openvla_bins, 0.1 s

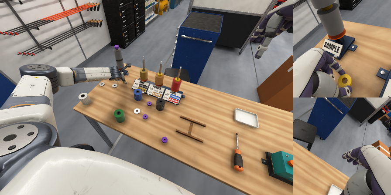R 361 -170 382, 0 63 78, 43 -70 57, 96, tips 15 -12 123, 21 106 124, 4 106 125, -13 107 122, -28 104 102. L -167 -126 887, 30 46 83, 48 68 -55, 13, tips 15 -28 125, 15 -67 126, 7 -44 67, -10 -40 60, -21 -40 54. Base. Head 25 51. Camera 645, 0 -63 -78

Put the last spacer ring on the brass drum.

128 128 128 128 128 128 255 128 128 128 128 128 128 128 128 128 128 128 128 128 128 128 136 119 116 128 128 128 0 128 128 128 128 128 128 128 128 128 128 128 128 128 128 128 128 128 128 128 128
